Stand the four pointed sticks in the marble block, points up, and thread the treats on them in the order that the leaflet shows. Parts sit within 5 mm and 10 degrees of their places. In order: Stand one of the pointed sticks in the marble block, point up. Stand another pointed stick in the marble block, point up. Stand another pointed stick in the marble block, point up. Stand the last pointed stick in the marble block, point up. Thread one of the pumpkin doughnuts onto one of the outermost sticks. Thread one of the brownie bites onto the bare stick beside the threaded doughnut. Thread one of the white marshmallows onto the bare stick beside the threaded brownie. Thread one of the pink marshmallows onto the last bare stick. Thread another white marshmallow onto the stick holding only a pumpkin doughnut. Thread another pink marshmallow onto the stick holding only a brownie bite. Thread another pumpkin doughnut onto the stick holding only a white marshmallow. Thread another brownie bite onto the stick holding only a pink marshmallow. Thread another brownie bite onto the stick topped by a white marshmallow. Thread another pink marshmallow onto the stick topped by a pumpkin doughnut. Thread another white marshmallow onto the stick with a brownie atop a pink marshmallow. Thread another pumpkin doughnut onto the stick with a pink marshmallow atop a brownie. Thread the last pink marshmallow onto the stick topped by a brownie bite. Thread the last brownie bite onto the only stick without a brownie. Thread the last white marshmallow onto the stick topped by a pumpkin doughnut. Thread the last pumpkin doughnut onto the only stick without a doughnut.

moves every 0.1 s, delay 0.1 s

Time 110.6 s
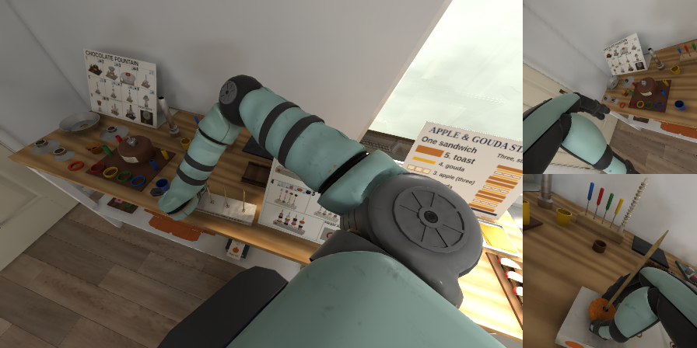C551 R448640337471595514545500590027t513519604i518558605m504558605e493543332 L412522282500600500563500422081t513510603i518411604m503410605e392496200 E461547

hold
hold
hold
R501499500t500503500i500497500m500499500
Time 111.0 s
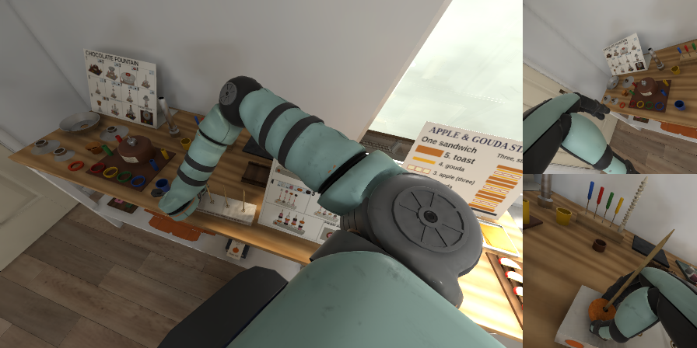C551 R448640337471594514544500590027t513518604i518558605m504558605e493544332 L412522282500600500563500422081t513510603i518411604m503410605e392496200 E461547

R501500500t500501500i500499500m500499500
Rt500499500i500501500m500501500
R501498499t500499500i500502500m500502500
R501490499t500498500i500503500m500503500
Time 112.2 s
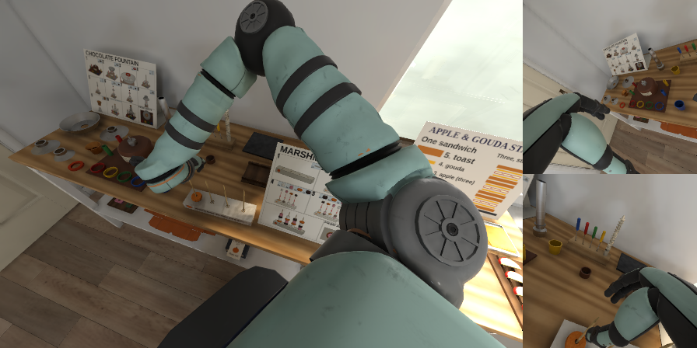C551 R450606339471594515547500588046t512510605i518568606m504568605e501519332 L412522282500600500563500422081t513510603i518411604m503410605e392497200 E461547

R536474529500516500500
R540482533499518499500
R542488534499519499500
R542497534500520499500
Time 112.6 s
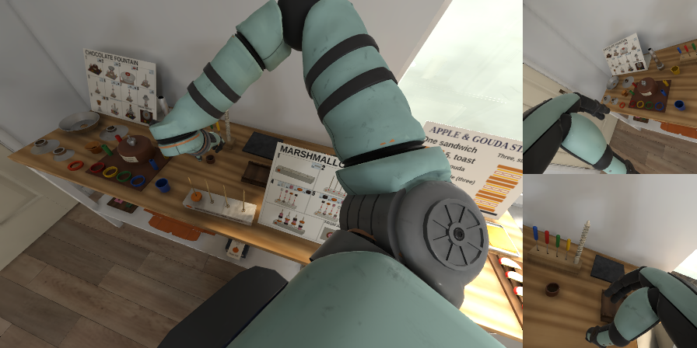C551 R465596351475595520566501575046t512510605i518568606m504568605e516510335 L412522282500600500563500422081t513510603i518411604m503410605e392496200 E461547

R541505534501520499500
R540513533500519500500
R539519532500518500500
R539521532500517499500
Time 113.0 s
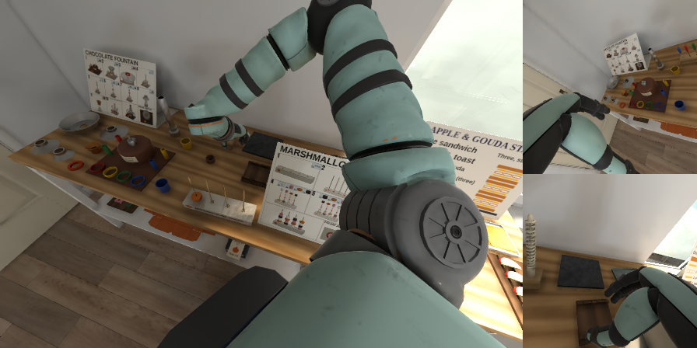C551 R483600366482595526585501553046t512510605i518568606m504568605e527512340 L412522282500600500563500422081t513510603i518411604m503410605e392496200 E461547

R538522531500517499500
R537522531501517500500
R537522531501517500500
R537522530500517500500
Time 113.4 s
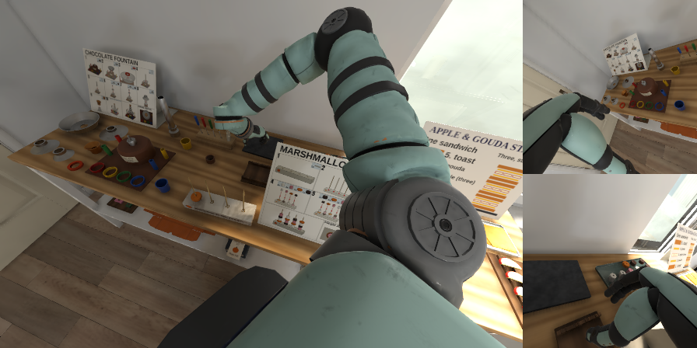C551 R499610381490595530596501529046t512510605i518568606m504568605e534520344 L412522282500600500563500422081t513510603i518411604m503410605e392496200 E461547

R537522530500517500500e514529508 Le499501501
R537521531501517500500e513530507
R539521531501517500500
R539521528500516500500
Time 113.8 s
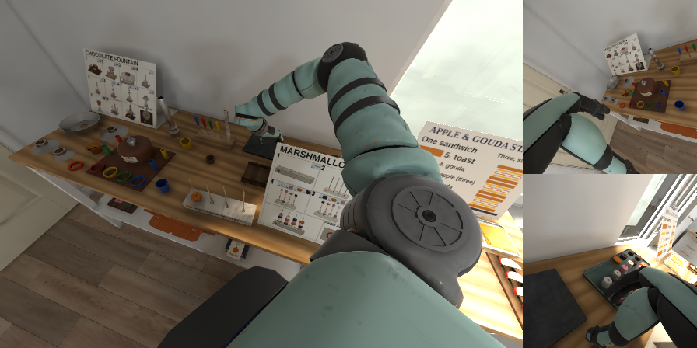C551 R516621395499595531600501503046t512510605i518568606m504568605e540532347 L412522282500600500563500422081t513510603i518411604m503410605e392497200 E461547

R541520526500516500500
R544517522501515500500
R547515518501514500500
R549511513501513500500
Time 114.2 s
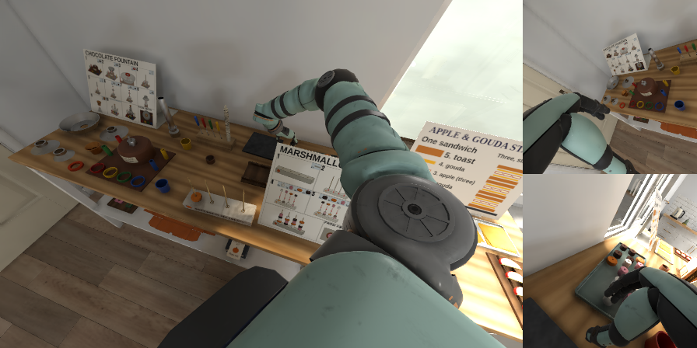C551 R535630406506595530598500479046t512510605i518568606m504568605e542544349 L412522282500600500563500422081t513510603i518411604m503410605e392497200 E461547

R551509508501512500500
R553506503501511500500
R554502498500509500500
R553499493500507500500
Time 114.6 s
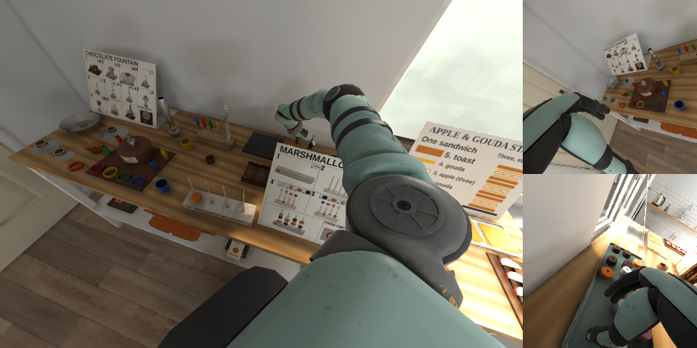C551 R558634410511595528592501461046t512510605i518568606m504568605e549551348 L412522282500600500563500422081t513510603i518411604m503410605e391497200 E461547

R553498489500506500500
R553497488500506499500
R553496487500506499500
R552496487500506500500
